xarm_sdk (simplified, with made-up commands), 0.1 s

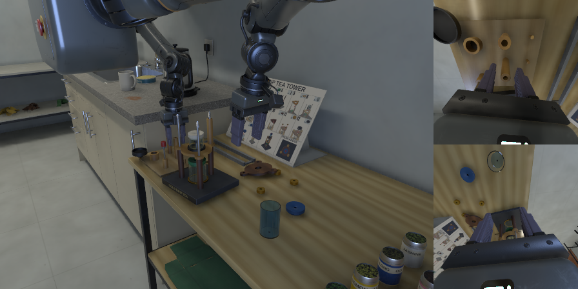R 294 -258 1009, -2 17 -98, -100 -8 1, 58. L 320 212 842, 0 0 -100, 99 -17 0, 41. Base. Camera -192 -880 1312, 50 78 -38, 84 -55 -2
right.set_servo_cartesian([294.4, -257.7, 1009.1, 179.5, 9.9, -85.3])
right.set_gripper_position(528)
left.set_servo_cartesian([320.3, 212.3, 842.3, -179.8, -0.1, 80.1])
left.set_gripper_position(375)
base.move(0.0, 0.0, 0.0)

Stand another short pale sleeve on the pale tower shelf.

right.set_servo_cartesian([294.5, -257.5, 1009.1, 179.6, 10.0, -85.3])
left.set_servo_cartesian([320.2, 212.4, 841.7, -179.9, -0.1, 80.1])
left.set_gripper_position(104)
base.move(0.1, 0.0, 0.0)
